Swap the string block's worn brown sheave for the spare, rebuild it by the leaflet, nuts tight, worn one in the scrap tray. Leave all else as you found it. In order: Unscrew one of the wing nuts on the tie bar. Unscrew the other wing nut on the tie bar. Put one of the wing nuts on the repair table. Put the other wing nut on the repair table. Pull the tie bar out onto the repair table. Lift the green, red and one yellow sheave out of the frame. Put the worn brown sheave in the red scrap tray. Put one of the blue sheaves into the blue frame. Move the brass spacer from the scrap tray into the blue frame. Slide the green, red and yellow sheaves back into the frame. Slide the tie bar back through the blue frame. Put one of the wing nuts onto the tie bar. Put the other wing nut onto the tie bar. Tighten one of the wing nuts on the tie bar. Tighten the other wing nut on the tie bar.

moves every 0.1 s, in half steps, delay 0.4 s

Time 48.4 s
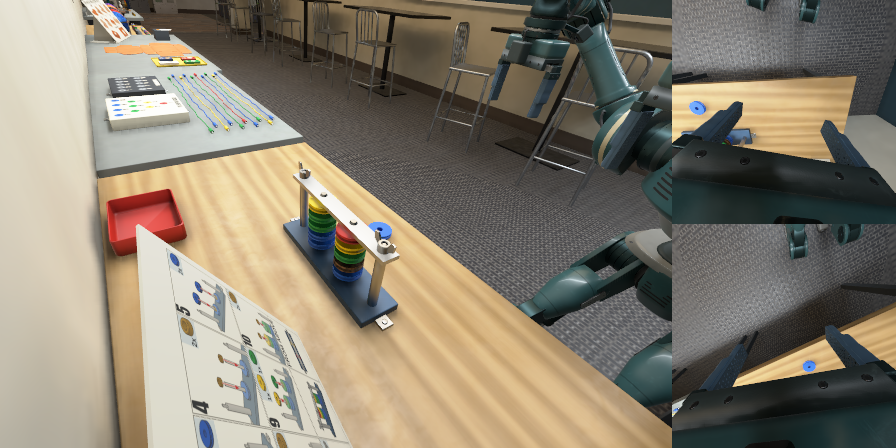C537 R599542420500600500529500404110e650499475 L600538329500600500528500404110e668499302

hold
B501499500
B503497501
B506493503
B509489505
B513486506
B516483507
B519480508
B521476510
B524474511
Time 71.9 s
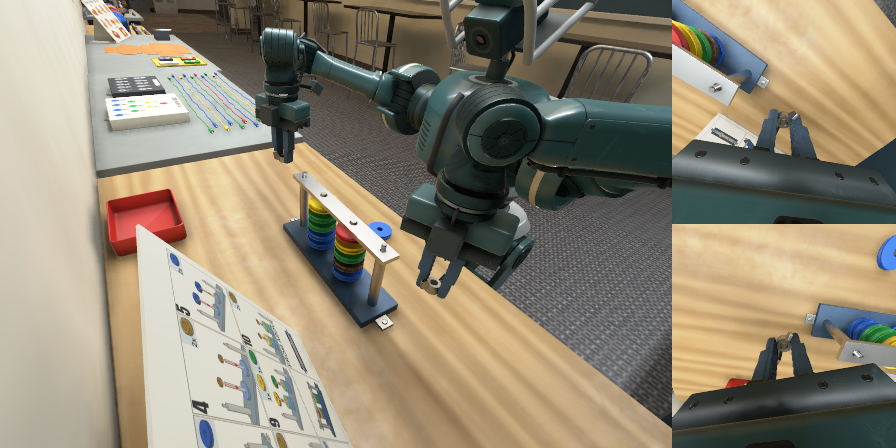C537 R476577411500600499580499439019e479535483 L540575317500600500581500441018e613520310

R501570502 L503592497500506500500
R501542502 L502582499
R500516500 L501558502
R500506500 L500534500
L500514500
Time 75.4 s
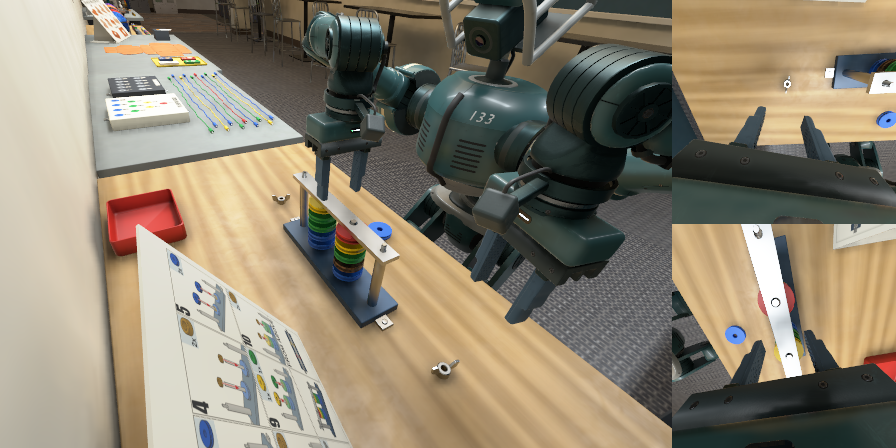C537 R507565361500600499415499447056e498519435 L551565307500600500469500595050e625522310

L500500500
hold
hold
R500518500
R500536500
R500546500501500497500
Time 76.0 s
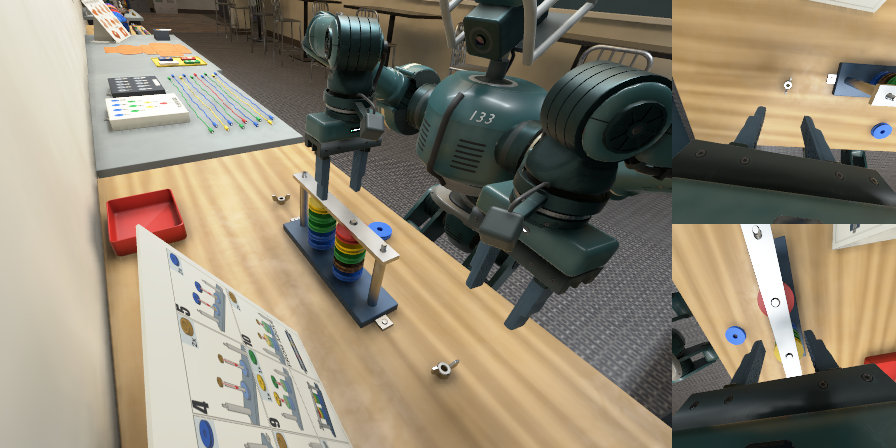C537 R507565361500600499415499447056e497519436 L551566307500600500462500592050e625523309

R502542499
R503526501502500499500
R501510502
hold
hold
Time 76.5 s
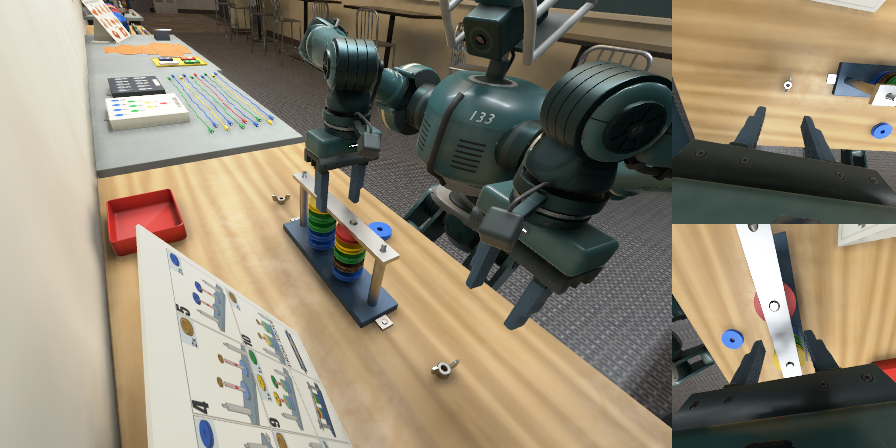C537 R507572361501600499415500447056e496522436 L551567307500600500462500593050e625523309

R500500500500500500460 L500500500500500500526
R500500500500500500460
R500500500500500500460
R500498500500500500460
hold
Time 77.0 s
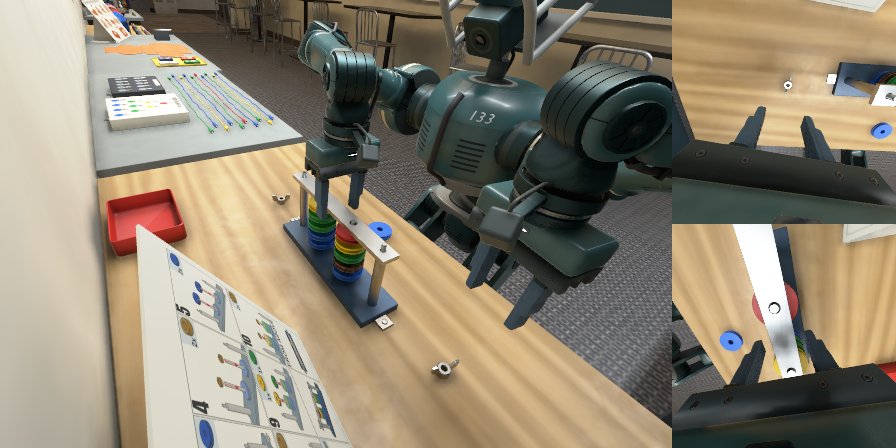C537 R507575361501600500415501447054e495523435 L551567307500600500462500593050e625523309

hold
hold
R499488498
R499476498 L498498501
R502466499 L498484505500498500500
R501464502 L490472512500496500500
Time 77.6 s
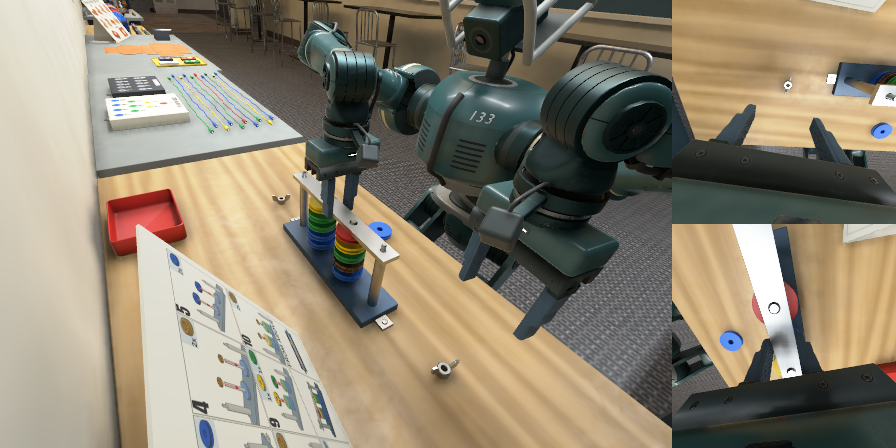C537 R507575361501600500415501447032e495523435 L551567307500600500462500593076e625523309

R498464511 L472478534500496500500
R495466526 L453492556500494500500
R489478557 L437498577500492500500
R485492585 L428500587500492500500e428458525
R480498608 L423500592500492500500e420456532
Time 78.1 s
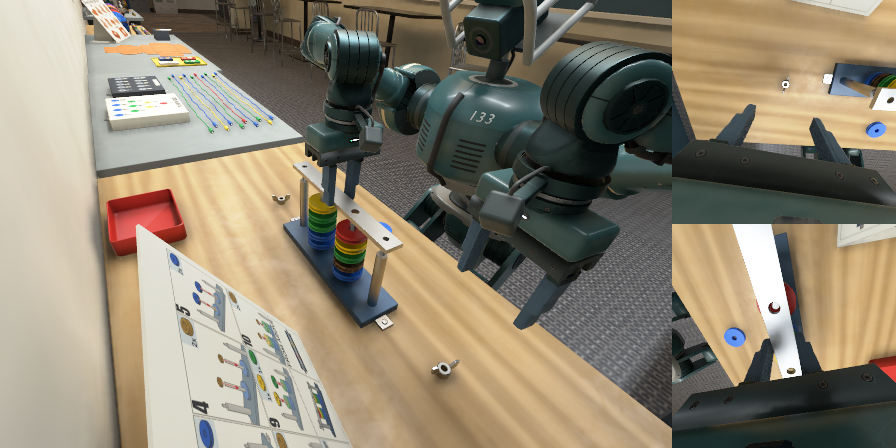C537 R507568361501600500415501447032e497521435 L549563309500600500460500592076e624521310

R481500614 L423500592501490502500e419464534
R481500614501502497500 L425500590501490502500e418470539
R479504617 L427500589501492502500e416474544
R480520612 L432500581500492500500
R483540602 L443504570501494502500
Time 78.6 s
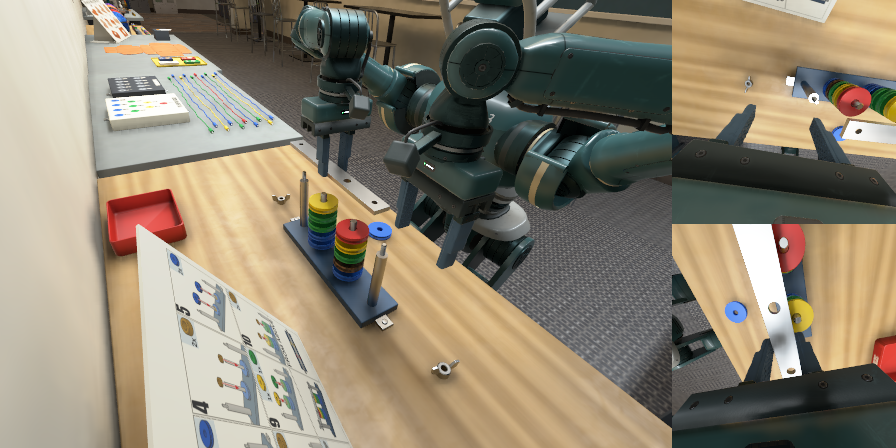C537 R504564381500600499415500447032e490518451 L532563330501600500454500589076e608512315

R487570580e489538579 L463518544501494502500
R490596555502498499500e489542555 L482530521
R497610527 L495524504
R499612509
R501606502
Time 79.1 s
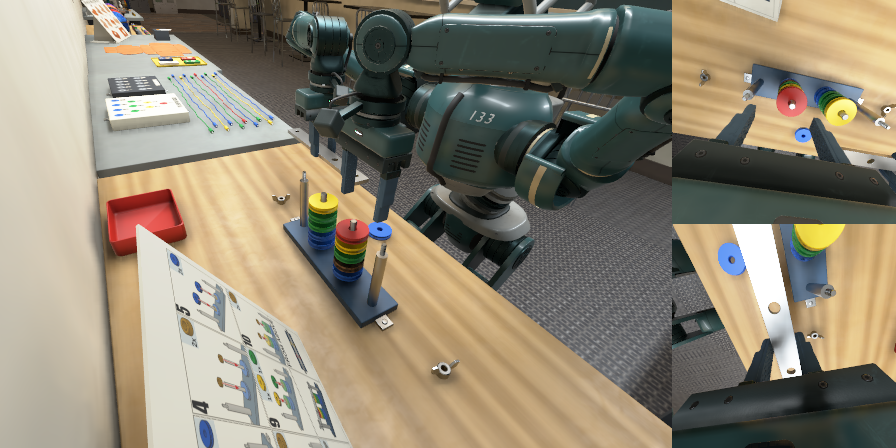C537 R499570409501600499415500447032e483522480 L515563351500600500448500585076e587506326

R501596502
R502568499
R503540501e496512495
R500516500
R500504500
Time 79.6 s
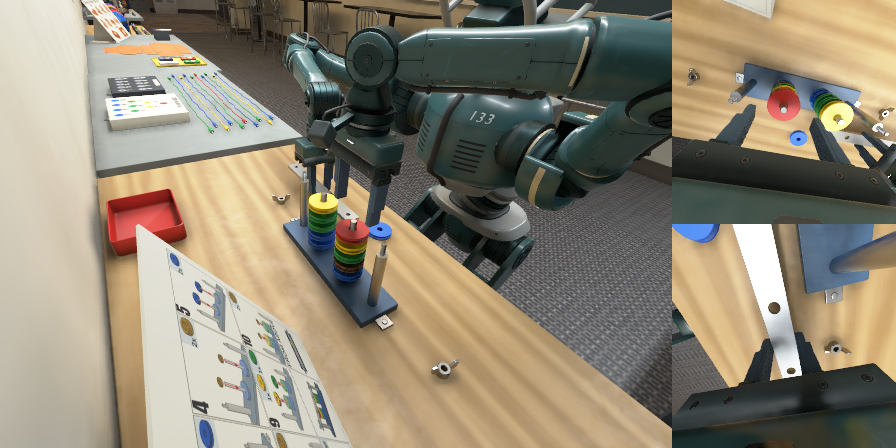C537 R498599414501600500415501447032e479534487 L514567352500600500447500585076e584507327

hold
hold
L500516500
L500534500
L500558500499500498500
L500570500
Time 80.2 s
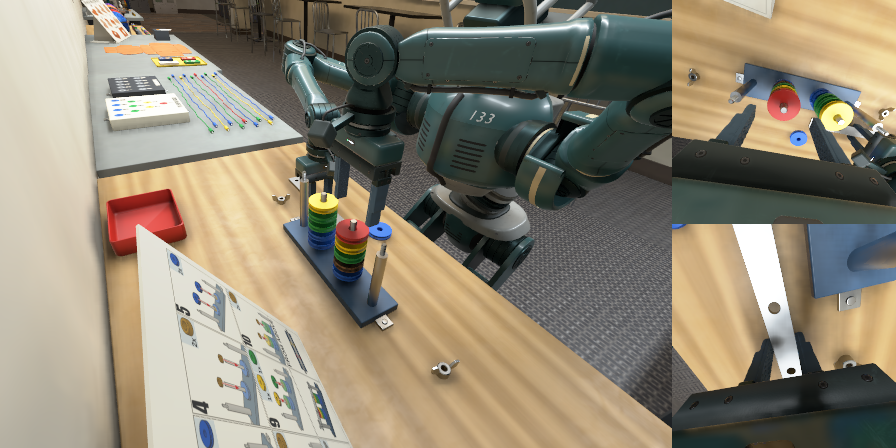C537 R498607414501600500415501447032e478538485 L514567352500600500447500585076e584507326

L500572500
L500566500e485518495
L500554500e489514498
L500538500500500500500
L500520500
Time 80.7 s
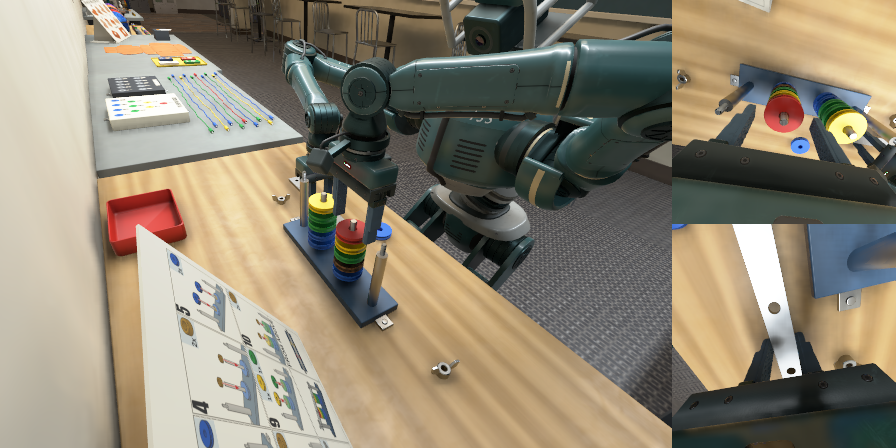C537 R498607414501600500415501447032e478538485 L514578352501600500447501585076e582510325

hold
hold
R500500500500500500540 L500498500500500500460
R500500500500500500540 L500500500500500500460
R500500500500500500540 L500500500500500500460
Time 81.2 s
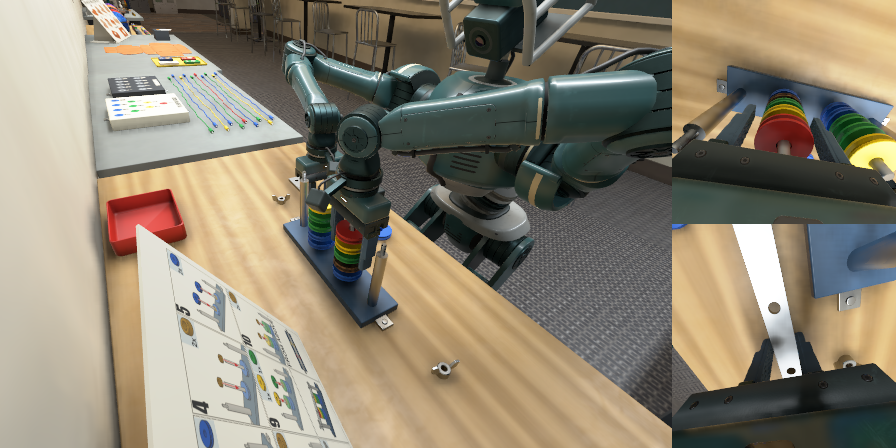C537 R498607414501600500415501447032e478538485 L514590352501600500447500585076e579514324

R500500500500500500534 L500500500500500500460
L500500500500500500460
L500500500500500500490
L500500500500500500490
L500500500500500500490
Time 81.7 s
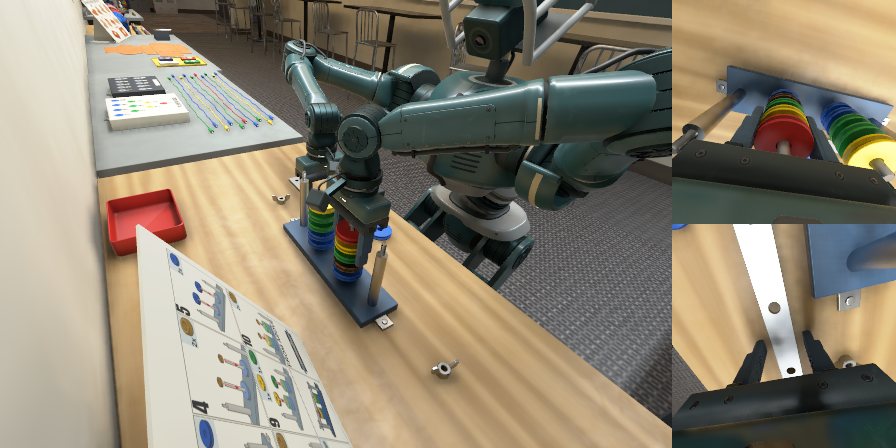C537 R498607414501600500415501447056e478538485 L514590352501600500447500585056e579514324

L500496500
L500480500
L500458500
L500440500
R500496500 L500430500
R500480500499502498500 L500426500
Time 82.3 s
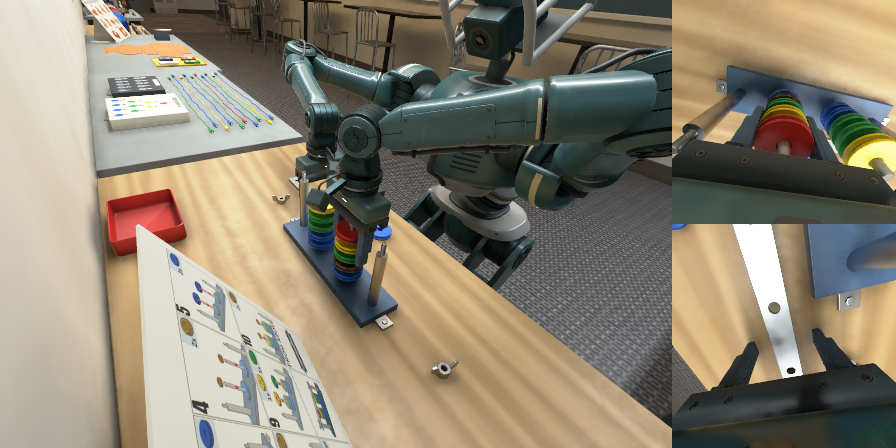C537 R498607414501600500415501447076e478538485 L514590352501600500447500585055e579514324

R500458500497508499500 L502430499
R500430496490526497500 L505446492
R507410489485544493500e516464530 L513464482
R521410471480556492500 L526482467
R540420447476562494500 L538490452e544498480
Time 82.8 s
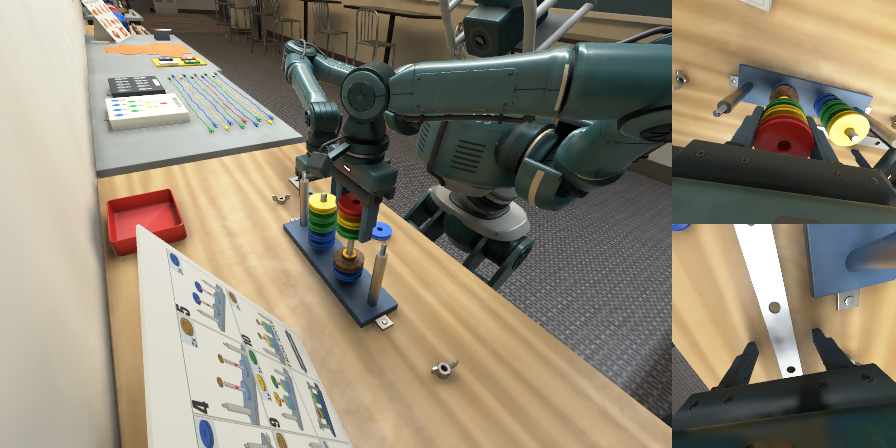C537 R498605414501600500415501447076e478538486 L514575352500600500447500585055e583509325

R556444428478560498500 L543496439
R564460419478558499500 L547496436
R561470411477556502500 L548498435
R551470406476558505500e529440412 L548496435
R535468399477560506500e541436404 L548496435
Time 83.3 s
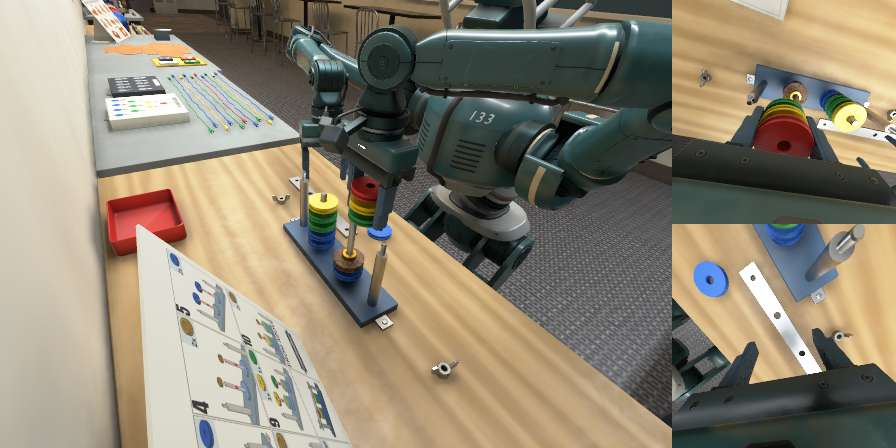C537 R502585408503599484401500484076e482529489 L518566345501600500447500585055e590507323

R520466394478560508500e550440400 L548496435
R505468394478558510500 L548496435
R491468395479558512500 L547496436499500498500
R481468396481556513500 L543496439
R476470402484552514500 L539496445e540514492
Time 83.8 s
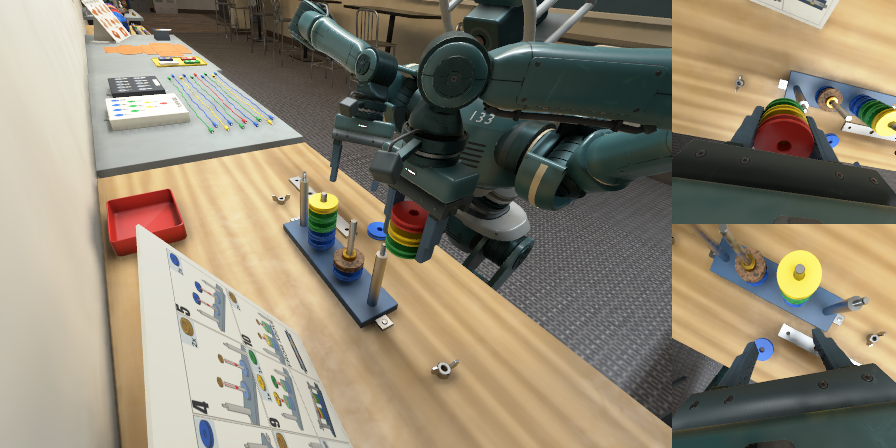C537 R516575385487594467407500536076e488515468 L531565328500600500447500585055e605512316

R480476424488540513500 L531496458
R485482448492530512500 L522496473
R490490474 L510498488
hold
hold
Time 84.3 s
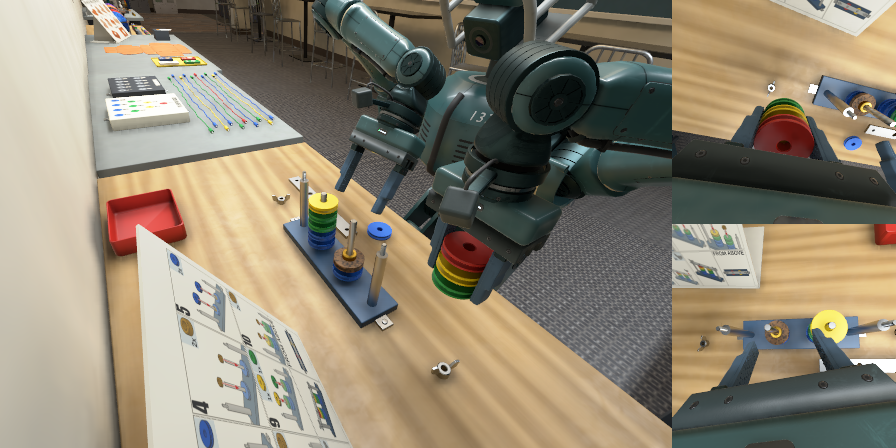C537 R514567358461586466436501577076e504506442 L543565312501600500447500585055e617517311

hold
hold
R500500500500502500500 L500500500
hold
hold
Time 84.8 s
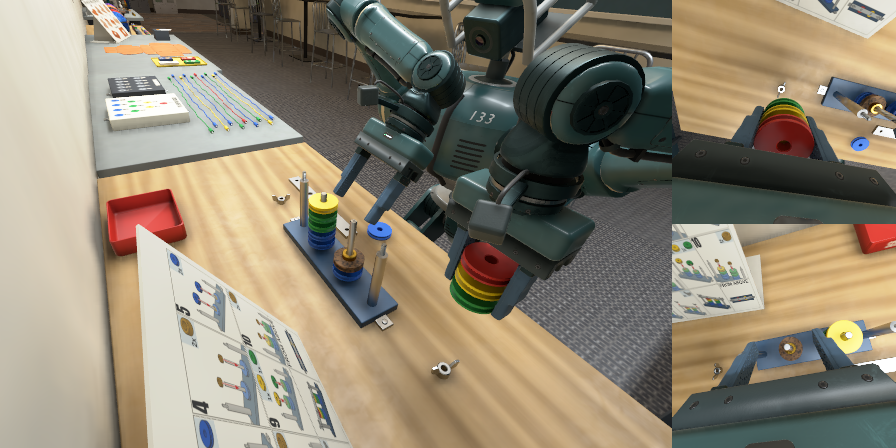C537 R513565350452582469446501584076e509506435 L545564308501600500447501585055e620518311

hold
R500520500
R500544500
R500570500499500498500
R502584499
R503590501
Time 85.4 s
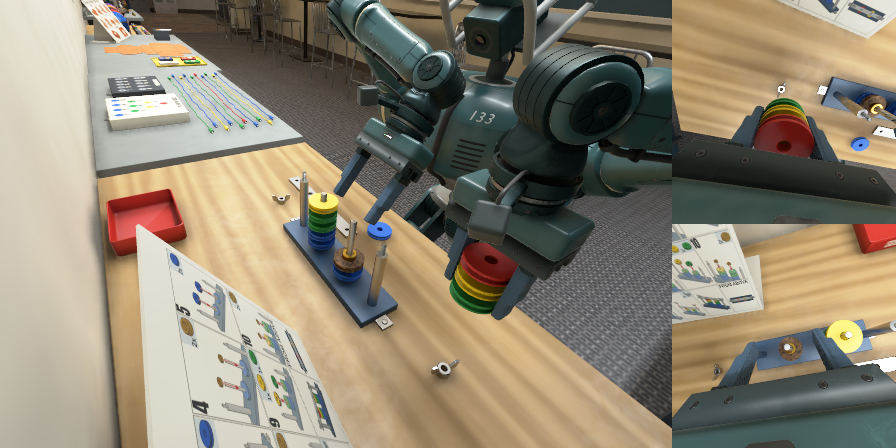C537 R513565350452582469447501585076e510506435 L545564308501600500447501585055e620518311

R503586503e498526477
R503566501499500498500e499522481
R503546501e499518485
R500524500e500508494
Re501502497
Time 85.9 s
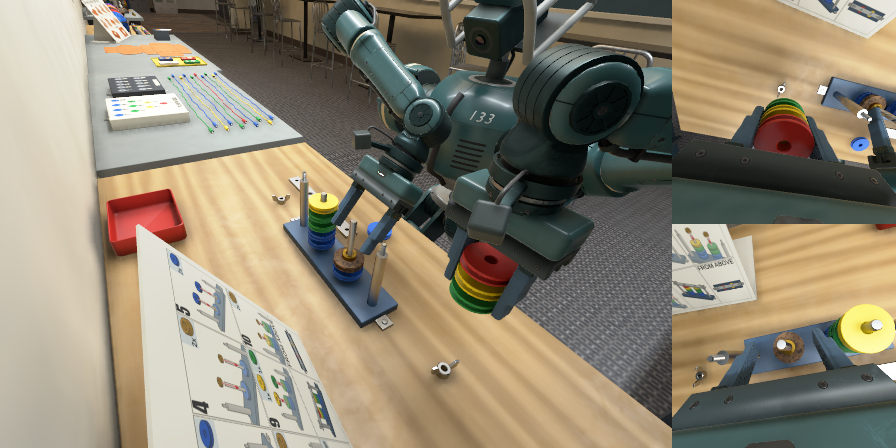C537 R513583350453583469447501585076e507512430 L545564308501600500447501585055e620518311

hold
hold
R500498500500500500460
R500498500500500500460
R500500500500500500460
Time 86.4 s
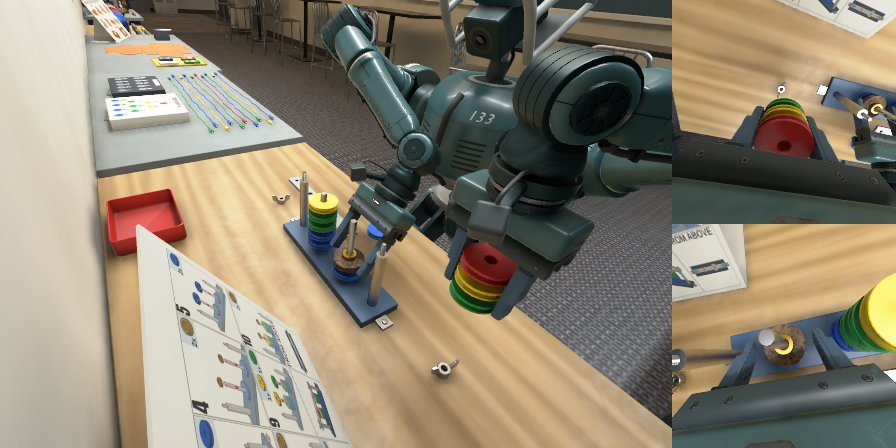C537 R513594350453583469448502585076e508515427 L546564308501600500447501585055e620518311

R500500500500500500460
R500500500500500500460
R500500500500500500490
R500498500500500500490
R500482500500500500490
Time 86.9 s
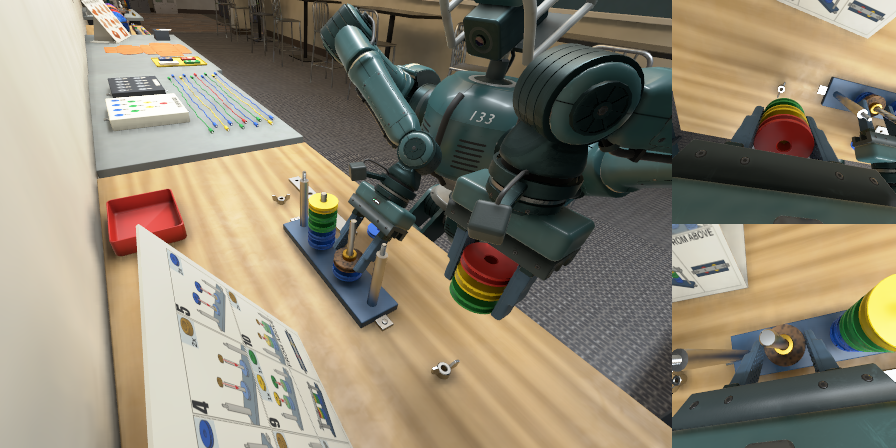C537 R513593350453583469448502585056e507515427 L546564308501600500447501585055e620518311

R500462500
R500444500
R500438500
R500434500
R502432499
R499432498
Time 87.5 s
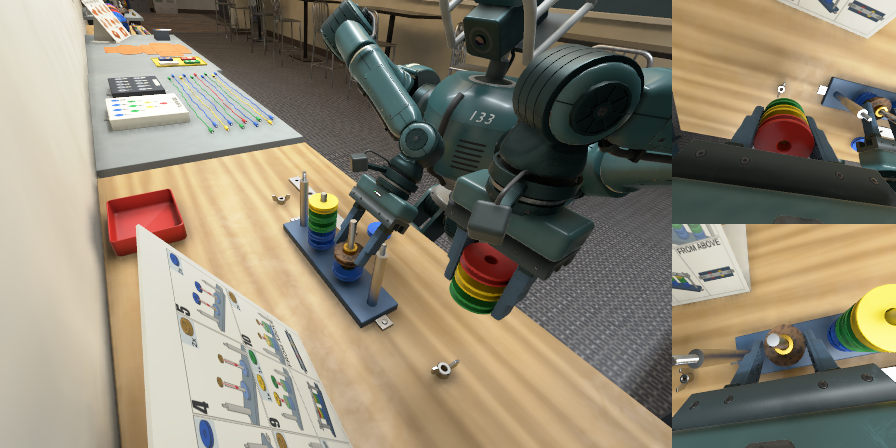C537 R513588350453583469448502585055e508514428 L546564308501600500447501585055e620518311

R497436499
R490452502
R476472509
R445492518
R418508526
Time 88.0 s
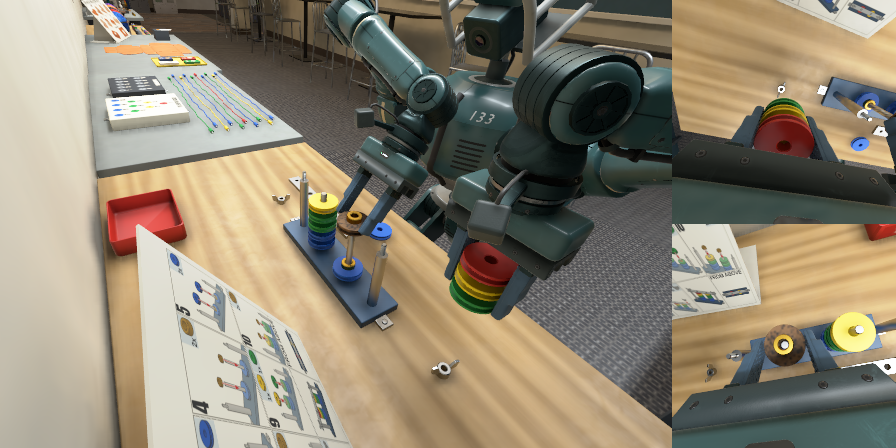C537 R513571350453583469447502585055e508508433 L545564308501600500447501585055e620518311

R401518533
R394522535
R392520536e457520550
R392520536e462520548
R390518537
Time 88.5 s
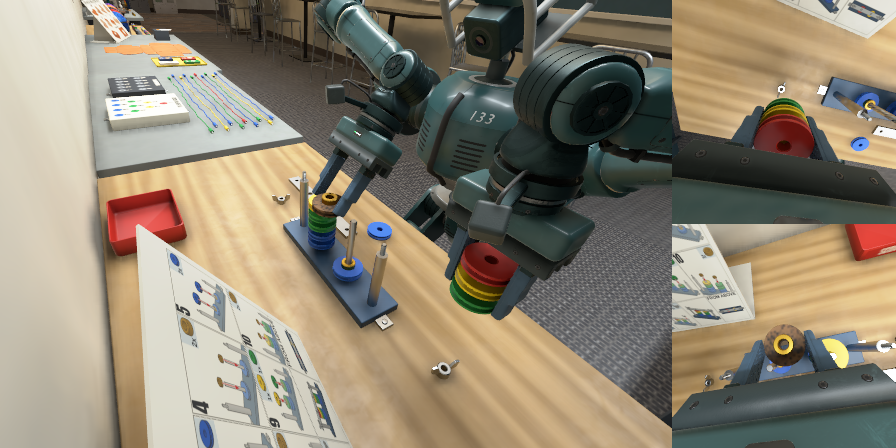C537 R500567354453583469447502585055e503507440 L546564308501600500447501585055e620518311

R390520537
R390520537
R390520537
R392518536503500501500
R389518535
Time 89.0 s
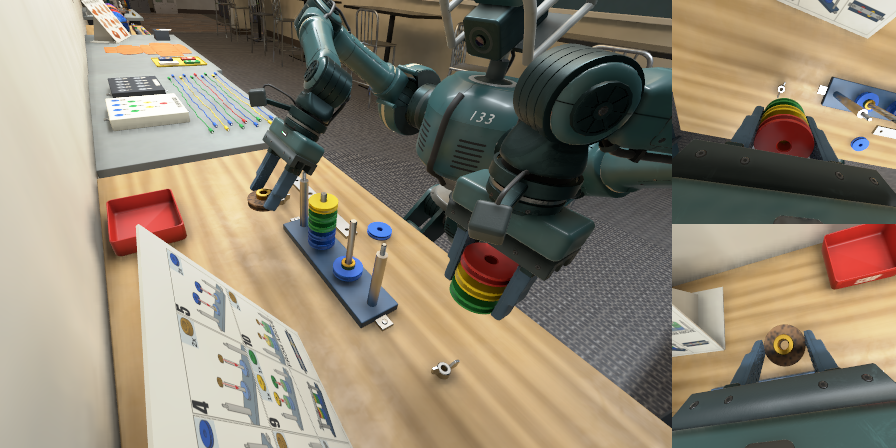C537 R471572364453583469447502585055e492513453 L546564308501600500447501585055e620518311

R391520534500500500500
R390520537
R390518537
R391518534
R397518532
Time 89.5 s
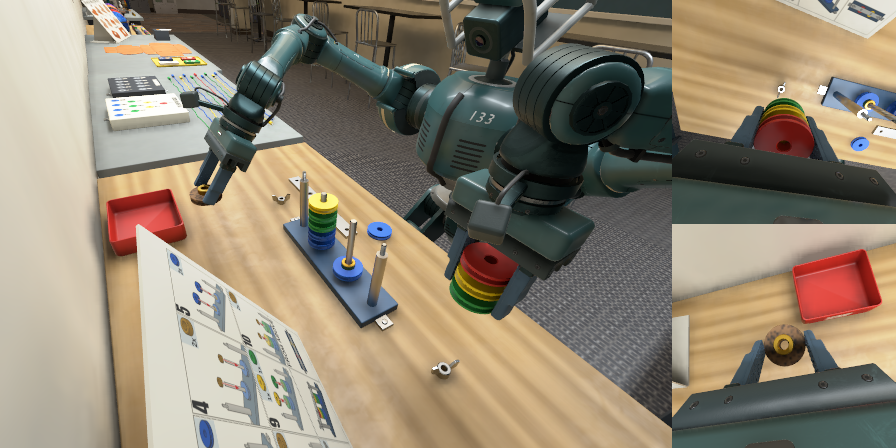C537 R442578373453583470447501585055e484523462 L546564308501600500447501585055e620518311

R408516528
R437518519
R466522511
R486514503
R497504499
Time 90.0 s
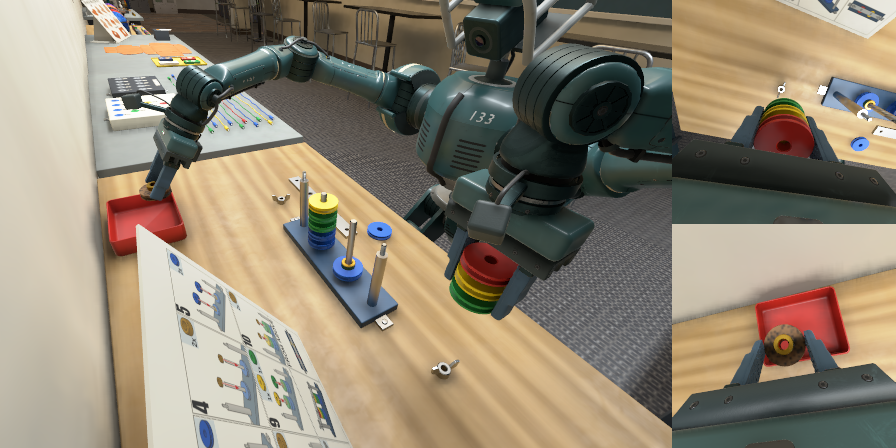C537 R413583382454583469447502585055e480534463 L545564308501600500447501585055e620518311

hold
hold
hold
hold
hold
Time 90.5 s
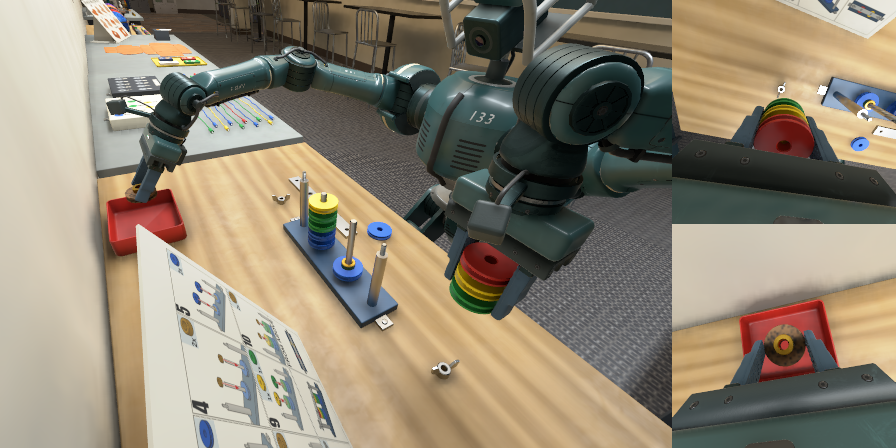C537 R406587384453583469447502585055e479539460 L546564308501600500447501585055e620518311

hold
R498512494
R495530491
R496550489
R495558491
R498560494
R499552498
R500538500
